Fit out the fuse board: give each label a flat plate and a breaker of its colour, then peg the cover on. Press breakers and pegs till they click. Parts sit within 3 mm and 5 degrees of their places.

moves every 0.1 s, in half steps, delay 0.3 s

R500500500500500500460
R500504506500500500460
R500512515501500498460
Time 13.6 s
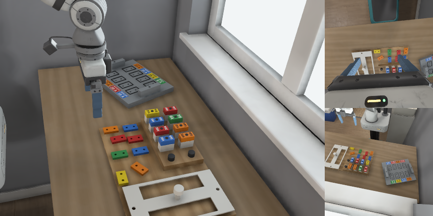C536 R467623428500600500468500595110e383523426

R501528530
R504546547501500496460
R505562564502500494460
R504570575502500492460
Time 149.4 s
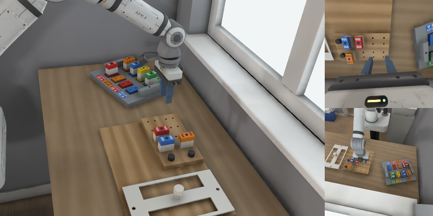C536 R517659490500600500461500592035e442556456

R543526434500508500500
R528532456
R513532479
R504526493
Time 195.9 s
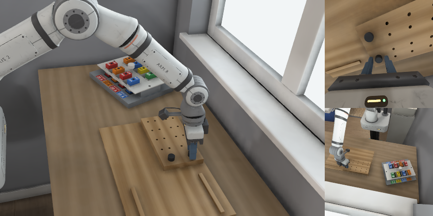C536 R537684453509600501493500600033e458570440

hold
hold
R500500500
hold
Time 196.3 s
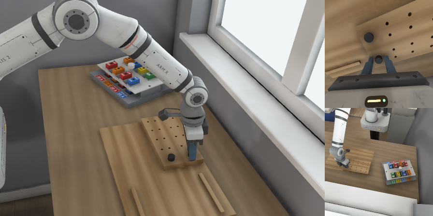C536 R537684453509600501493500600030e458570440

hold
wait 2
R500488500
R500472500
R499444502
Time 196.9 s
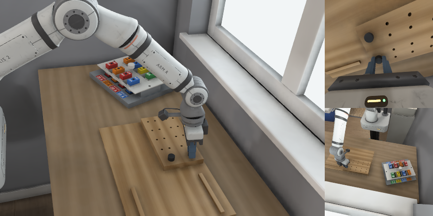C536 R537684453509600501493500600019e458570440

R496422505
R489406515
R483400528
R475408547500496500500
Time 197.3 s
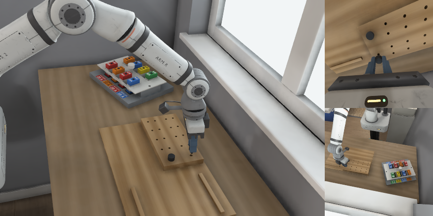C536 R537676453509600501493500600019e456567439

R466424563499492502500
R457446579499488502500
R452466590500486500500
R450486596500486500500
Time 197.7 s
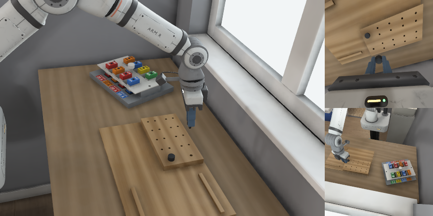C536 R533656461509600501491500600019e448557441

R449498597500486500500
R449506597502488501500
R447508597502488501500
R447508597500488500500
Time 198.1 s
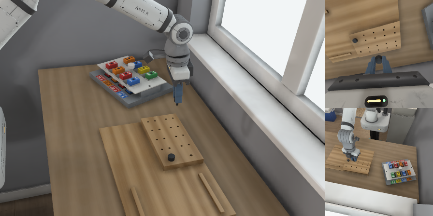C536 R523650480509600501481501598019e440551449

R447510597500486500500
R447510597502488501500
R450510596502488501500
R449510597500488500500
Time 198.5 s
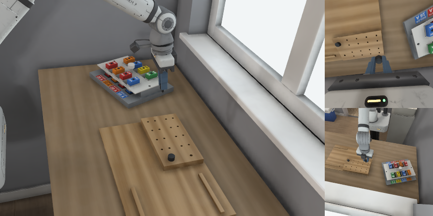C536 R511652501509600502472501596019e435550458

R447510597500488500500
R447510597500488500500
R448508595502486501500
R449510597502486501500
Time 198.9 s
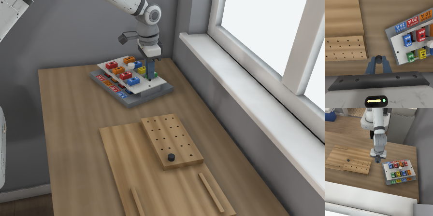C536 R500654522509600503464501593019e431552468

R449510597500488500500
R447510597500488500500
R448508595502488501500
R448508595502488501500
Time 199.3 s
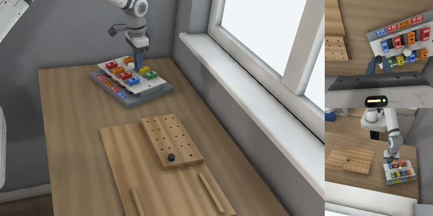C536 R489656543508600504455500589019e427556478

R448510595500488500500
R449510597500488500500
R449510597502486501500
R449512593502486501500
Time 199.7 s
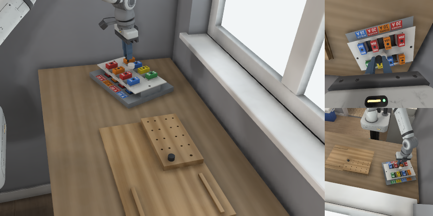C536 R478658563508600504447500585019e423563490

R452518588500488500500
R465534567500492500500
R479550542
R490546518502498501500
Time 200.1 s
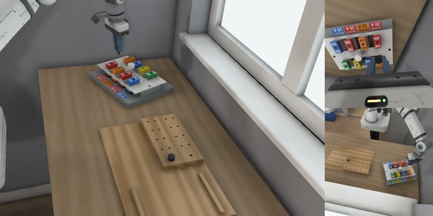C536 R466661584507600505439500579019e419575501

R496534505
R500518500
R500508500
hold
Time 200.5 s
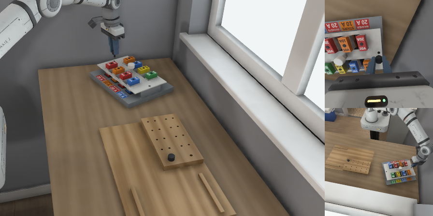C536 R462670592507600505437500577019e417587509

hold
hold
R501504498
R499510498498500499500
R499514498
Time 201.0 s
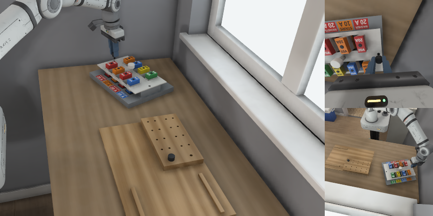C536 R462672592507600505437500577019e418588509

R500516500
R500518500
R500520500
R500532500
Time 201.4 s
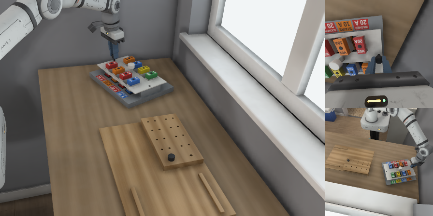C536 R462674592507600505437501577019e418588509

R501544498
R501544498
R500548500
hold
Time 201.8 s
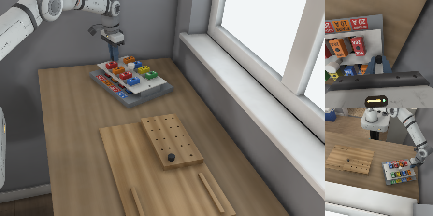C536 R462677592507600505437501577019e418590510

R500540500
R501524498
R501510498
R501504498
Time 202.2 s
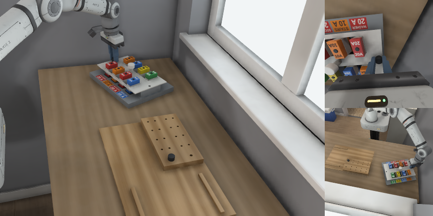C536 R462678592508600506437500577019e418591510

R501500498
R500498500
R500496500
hold
hold
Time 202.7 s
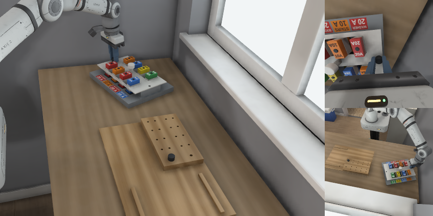C536 R462678592507600505436500577019e418590510

R501496498500500500514
hold
hold
hold
R498500499
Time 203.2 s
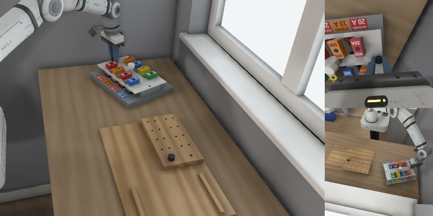C536 R462678592507600505437500577019e418591510

hold
hold
hold
R500488500
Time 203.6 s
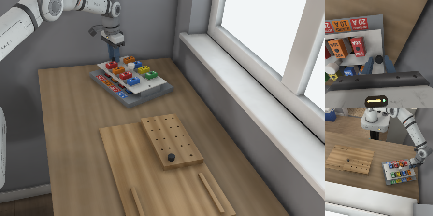C536 R462677591507600505437501577033e418590510

R500472500
R502446494
R507426485
R516420461
R524430434499502502500
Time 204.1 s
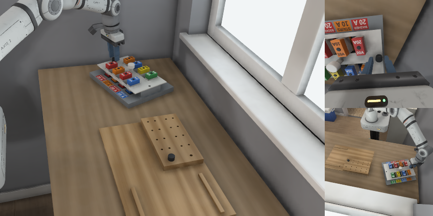C536 R462675592507600505437501577033e418589509

R533456414
R538484403498502501500
R541502402498502501500
R541508400498502501500
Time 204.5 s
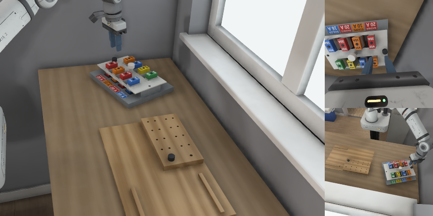C536 R465659584506600505437500578033e418576502

R542510398498502501500
R542512398499502502500
R541512400499502502500
R541510400498502501500
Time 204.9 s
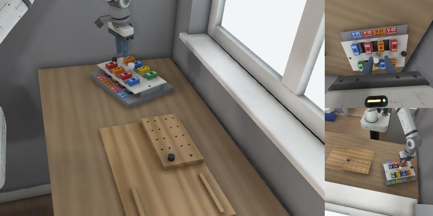C536 R474658563506600504438500579033e421563490

R541510400498502501500
R539510399
R540510397498502501500
R542510398
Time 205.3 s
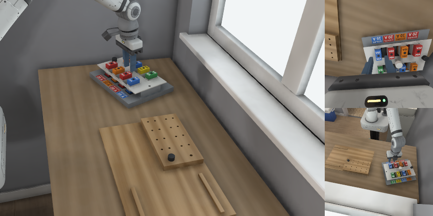C536 R483661541504600503439500579033e425556480

R541510400498502501500
R541510400
R541510400500504500500
R540512397499504502500
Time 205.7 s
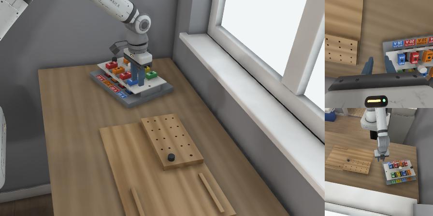C536 R492663519503600502440500580033e430552469

R540510397498502501500
R541510400
R541510400498502499500
R542510398498502501500
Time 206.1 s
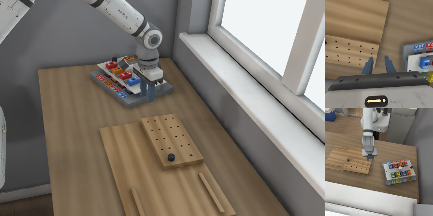C536 R501665497502600502442499581033e435551459

R542510398498502501500
R541510400499502502500
R539510401499502502500
R537512407498502501500
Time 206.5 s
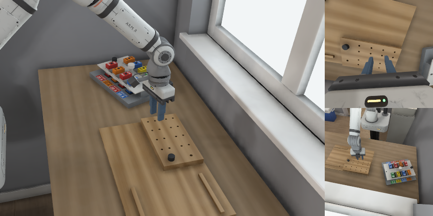C536 R510667475501600501443500582033e440551449

R529520427
R520528450498502499500
R510530474
R502528492
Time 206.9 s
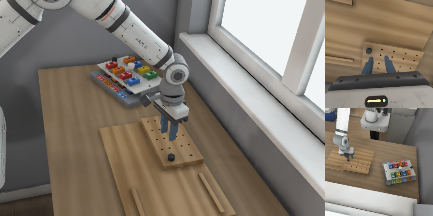C536 R519670454500600501444499583033e446555439

R500518500
hold
R500500500
hold
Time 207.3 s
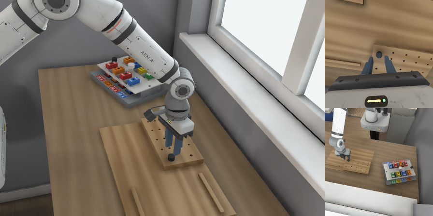C536 R521676447500600500445500583033e450558436

hold
R498506499
R498514501
R498524501
R500528500
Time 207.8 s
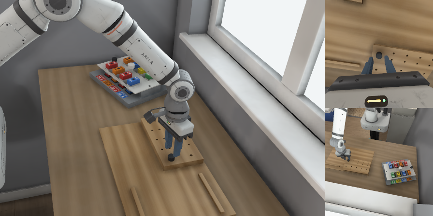C536 R521677447500600500445500583033e450559437

R500526500
R500518500
R500508500
hold
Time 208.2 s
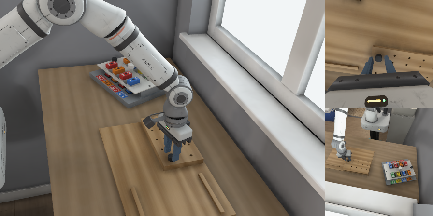C536 R521682447500600500445500583033e452561437

hold
R500500500500500500467
hold
hold
hold
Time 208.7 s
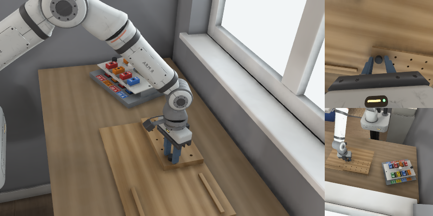C536 R521684447500600500445500583033e453562437

hold
hold
hold
hold
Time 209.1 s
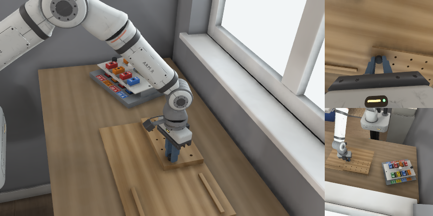C536 R521684447500600500445500583019e453562437

R500486500
R500470500
R498446501
R496426505
R497408518
R494402532
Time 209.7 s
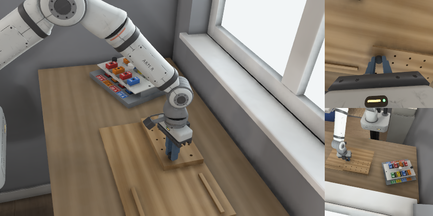C536 R521681447500600500445500583019e452561437

R488412553
R484430573500498500500
R483454589500496500500
R482476601502496501500
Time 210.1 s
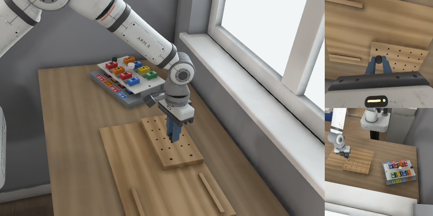C536 R520663451501600500445500583019e444552438

R479498604502496501500
R479510604500496500500
R479518604
R481520605502498501500
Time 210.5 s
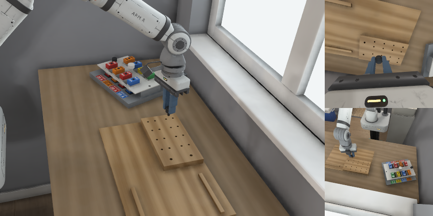C536 R517652469501600500443500582019e438549445

R481520605502496501500
R479520604
R479520604500496500500
R479520604
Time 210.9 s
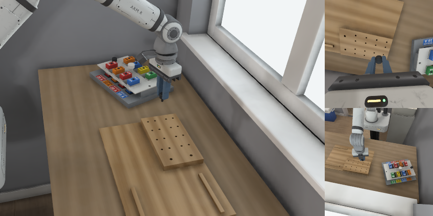C536 R512655492500600500441500581019e438552456

R479520604502498501500
R479520602502496501500
R480520600
R481522597
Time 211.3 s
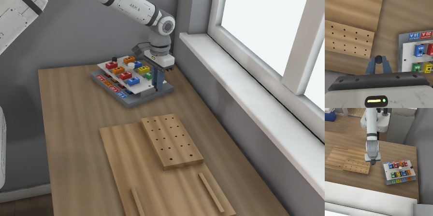C536 R508660514500600499439501579019e438559468

R485526577501498498500
R490532553
R496532526
R500528508
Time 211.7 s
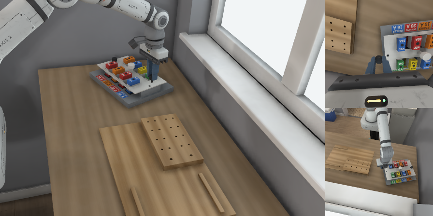C536 R503664536500600500438500578019e438569480

R498518499
R499506498
hold
hold
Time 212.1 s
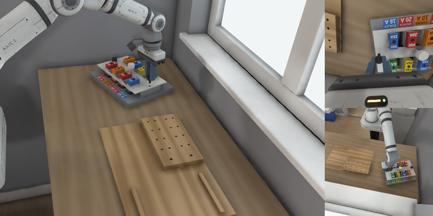C536 R502671543501600500437501578019e439575485

R500500500
hold
R501504502501498502500
R501508502
R502512501
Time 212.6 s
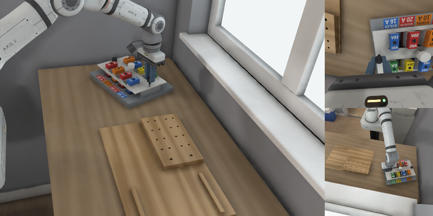C536 R502672543501600500437500578019e439575485

R500514500
R500518500
R500522500
R500530500
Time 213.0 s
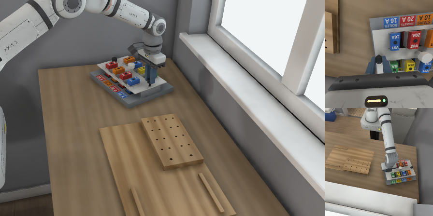C536 R502674544499600500436499577019e440577486

R500536500
R500540500
R502540501
hold
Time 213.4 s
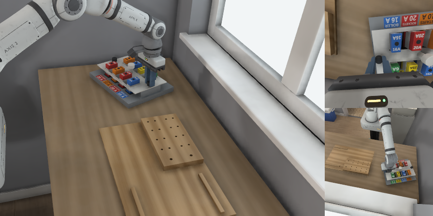C536 R502677544500600501436499577019e441579486

R502538501
R500524500
R500510500
R500504500
